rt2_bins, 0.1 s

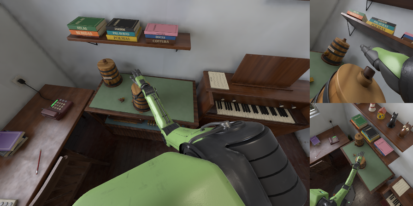R 694 -147 1025, 55 1 -84, 84 0 55, 30, tips 56 104 74, 27 143 97, 4 153 102, -18 145 97. Base. Camera 113 -29 1646, 50 -22 -84, -41 -91 0

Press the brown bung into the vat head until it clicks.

0 129 128 124 128 128 128 176 128 128 128 128 128 128 128 128 128 128 128 128 128 128 128
